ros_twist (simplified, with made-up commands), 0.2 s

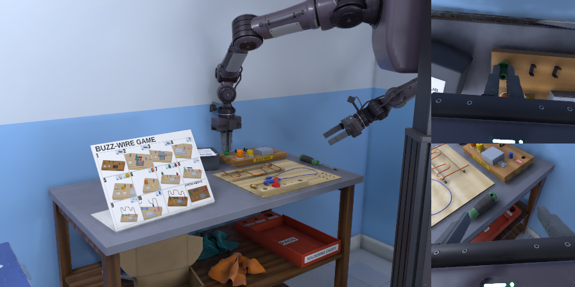R 447 186 88, 1 84 -54, 100 -1 0, 110. L 399 582 54, 0 0 -100, 62 -78 0, 11. Base. Camera -1231 496 459, 97 8 -23, 8 -100 0

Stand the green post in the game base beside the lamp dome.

right_twist: {linear: {x: 0.000, y: 0.000, z: 0.000}, angular: {x: 0.00, y: 0.00, z: 0.00}}
right_gripper: {position: 0.110}
left_twist: {linear: {x: 0.000, y: -0.002, z: -0.044}, angular: {x: 0.00, y: 0.00, z: 0.00}}
left_gripper: {position: 0.006}
cmd_vel: {linear: {x: 0.000, y: 0.000}, angular: {z: 0.00}}
